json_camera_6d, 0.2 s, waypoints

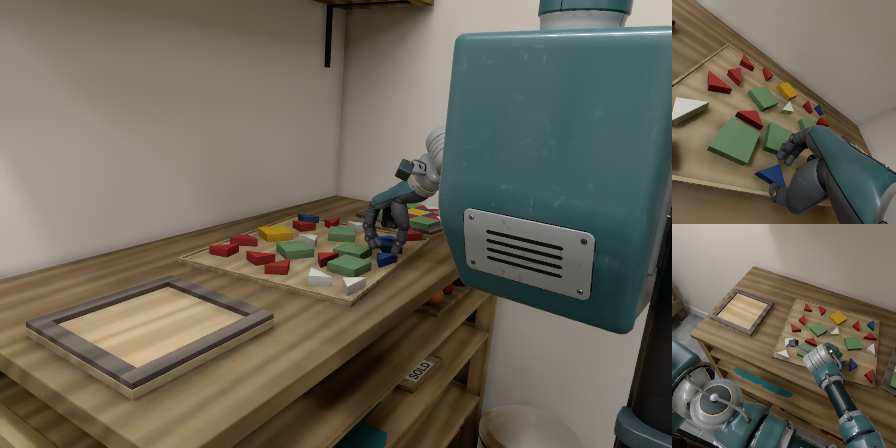R 94 40 970, -7 96 28, -72 -24 65, 33, tips 15 23 124, 24 71 125, 6 70 125, -10 40 66, -21 39 60. Base. Camera 330, 5 -96 -26
{"arm": {"position": [0.094, 0.040, 0.970], "rotation": [-0.688, 0.158, -0.709, -0.722, -0.245, 0.647], "gripper": 0.033, "thumb": [0.015, 0.023, 0.124], "index": [0.024, 0.071, 0.125], "middle": [0.006, 0.070, 0.125], "ring": [-0.010, 0.040, 0.066], "little": [-0.021, 0.039, 0.060]}, "base": [0.000, 0.000, 0.000]}

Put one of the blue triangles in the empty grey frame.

{"arm": {"position": [0.094, 0.051, 0.973], "rotation": [-0.688, 0.158, -0.709, -0.723, -0.245, 0.646], "gripper": 0.033, "thumb": [0.015, 0.022, 0.124], "index": [0.024, 0.070, 0.126], "middle": [0.006, 0.070, 0.125], "ring": [-0.010, 0.040, 0.066], "little": [-0.021, 0.039, 0.059]}, "base": [0.000, 0.000, 0.000]}
